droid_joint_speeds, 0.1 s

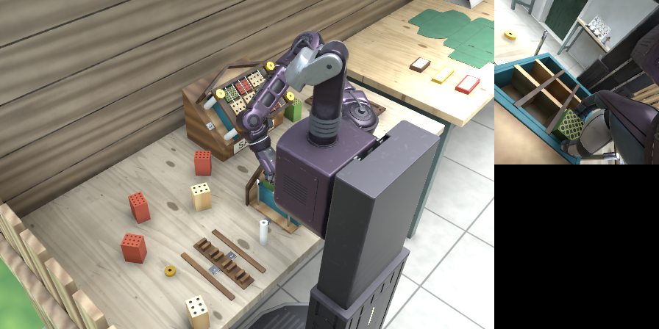R joints 102 34 -128 126 120 -64 -109, 264 -104 79, 2 2 -100, -100 0 -2, 36, tips 12 12 105, 20 61 105, 5 61 105, -8 35 47, -18 35 43. Torso joints 666. Base. Camera -395 676 1076, 52 -52 -67, -71 -70 0

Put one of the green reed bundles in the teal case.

[0.14, 0.07, 0.09, 0.08, 0.14, -0.09, 0.05, 0.44, 0.000, -0.046, 0.001, 0.000, 0.053, 0.001, 0.000, 0.058, 0.001, 0.000, 0.000, 0.000, 0.000, 0.000, 0.000, 0.000, 0.000, 0.000, 0.00]
